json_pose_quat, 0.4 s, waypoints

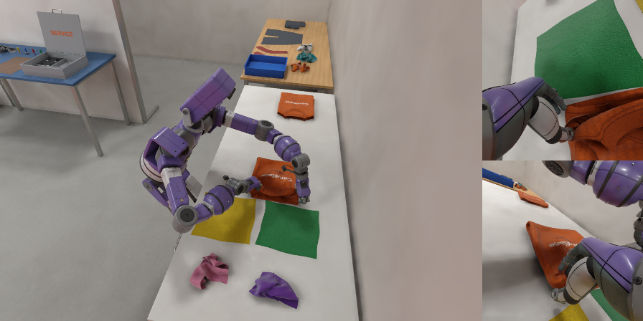R 403 27 843, -8 31 -95, 49 84 24, 36, tips 15 21 124, 21 73 125, 4 73 125, -13 73 122. L 653 85 843, -9 36 -93, -56 75 35, 35, tips 15 -22 124, 21 -72 126, 4 -72 125, -13 -73 122. Base. Camera 763 -959 1956, -30 69 -66, 91 41 2
{"right": {"position": [0.403, 0.027, 0.843], "rotation": [0.079, -0.244, -0.956, -0.144], "gripper": 0.036, "thumb": [0.015, 0.021, 0.124], "index": [0.021, 0.073, 0.125], "middle": [0.004, 0.073, 0.125], "ring": [-0.013, 0.073, 0.122]}, "left": {"position": [0.653, 0.085, 0.843], "rotation": [0.013, -0.299, 0.935, 0.189], "gripper": 0.035, "thumb": [0.015, -0.022, 0.124], "index": [0.021, -0.072, 0.126], "middle": [0.004, -0.072, 0.125], "ring": [-0.013, -0.073, 0.122]}, "base": [0.000, 0.000, 0.000]}

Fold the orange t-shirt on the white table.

{"right": {"position": [0.411, -0.010, 0.858], "rotation": [0.021, -0.290, -0.956, -0.043], "gripper": 0.037, "index": [0.021, 0.072, 0.125], "ring": [-0.013, 0.072, 0.122]}, "left": {"position": [0.661, 0.049, 0.858], "rotation": [0.008, -0.329, 0.943, 0.057], "gripper": 0.036, "index": [0.021, -0.072, 0.125], "ring": [-0.012, -0.073, 0.121]}}
